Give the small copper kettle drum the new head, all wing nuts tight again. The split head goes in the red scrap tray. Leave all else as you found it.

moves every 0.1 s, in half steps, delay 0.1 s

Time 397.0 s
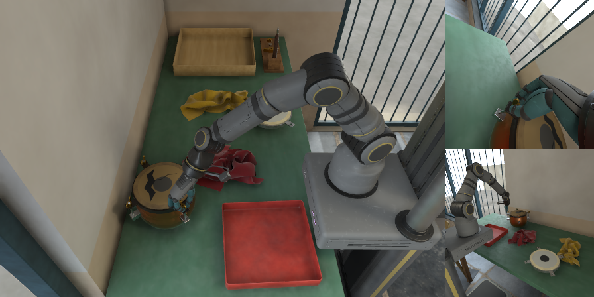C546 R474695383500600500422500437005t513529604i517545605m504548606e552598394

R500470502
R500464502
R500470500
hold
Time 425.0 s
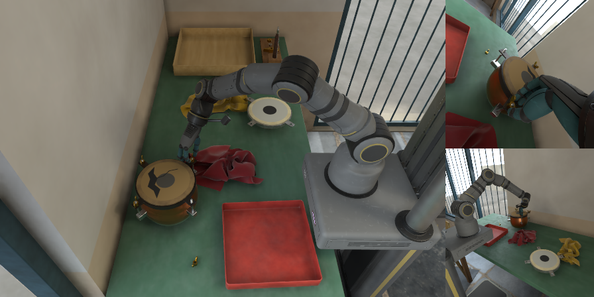C546 R476695430499600501454501411017t514524605i518553605m503554605e539614412

R502488500499424498500
R502478500499484498500t498503499
R502474500498554500500
R504476501500606500500t498503499i500499500
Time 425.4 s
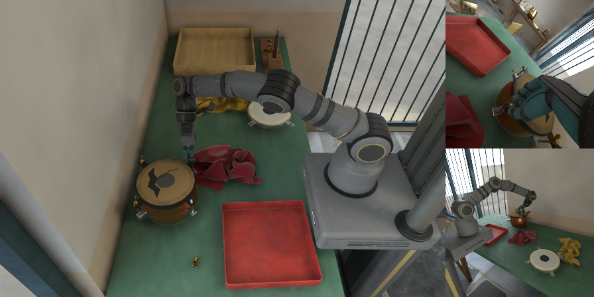C546 R476693430500600500491500400016t513525605i518553605m503554605e537618414

R510486500500636500500t499500500e562400445
R518492500500644498500t501499500i500501500e572406437
R523498499500644500500t501498500e575418436
R523500499500644500500
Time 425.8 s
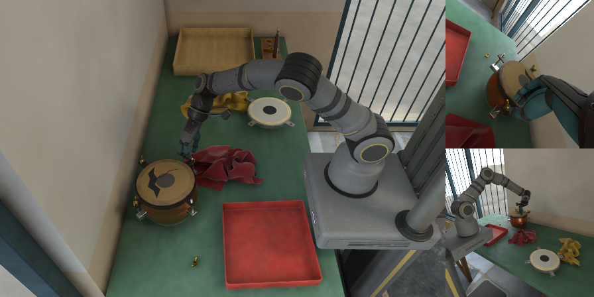C546 R477691430500600500429500429014t512527604i518553605m503554605e545605406

R518502500500642498500
R515502499500636498500
R508502500500622498500e522502409
R504502499502608500500e496544361
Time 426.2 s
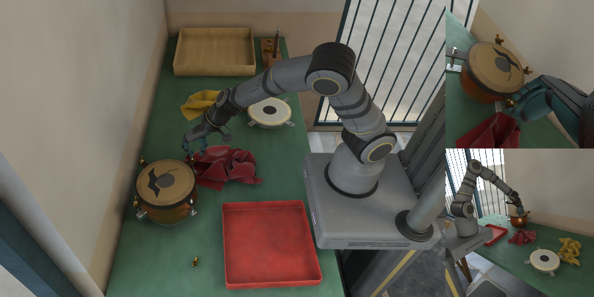C546 R481691430501600499400501509016t512525604i518554605m503554605e557595396

R498500500502600500500
R492494500504600501500
R490492500504606499500
R488494499504616499500
